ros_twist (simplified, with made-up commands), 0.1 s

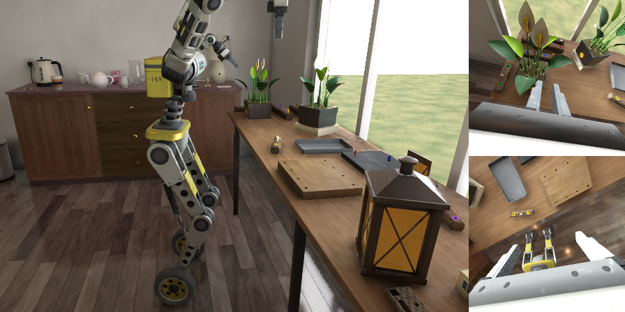R 428 -185 1303, 0 0 -100, 0 -100 0, 110. L 234 514 1130, 71 17 -68, 23 -97 0, 20. Base. Camera 353 -1485 1315, -6 93 -35, 100 7 1

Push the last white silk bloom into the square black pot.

right_twist: {linear: {x: 0.000, y: 0.000, z: 0.000}, angular: {x: 0.00, y: 0.00, z: 0.00}}
right_gripper: {position: 0.110}
left_twist: {linear: {x: -0.014, y: -0.006, z: 0.013}, angular: {x: 0.00, y: 0.00, z: 0.00}}
left_gripper: {position: 0.020}
cmd_vel: {linear: {x: 0.000, y: 0.000}, angular: {z: 0.00}}
